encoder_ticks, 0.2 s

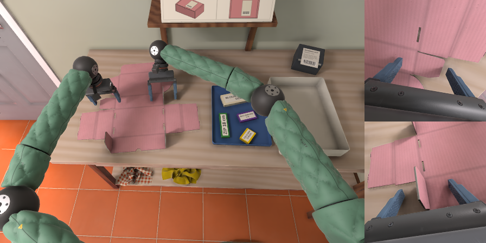R joints 87 8 -87 49 123 -112 62, 887 56 17, -65 18 -74, 25 97 2, 100. L joints 94 41 -90 75 95 -91 20, 942 304 38, -2 -6 -100, 25 97 -6, 100. Torso joints 452. Base. Camera 246 154 856, 50 -14 -86, -33 -94 -3
3042,2140,1062,2606,3451,775,2755,100,3113,2511,1024,2904,3129,1009,2276,100,452,0,0,2048

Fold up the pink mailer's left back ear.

3041,2138,1053,2606,3444,776,2762,100,3112,2507,1025,2895,3126,1010,2272,100,451,0,0,2048
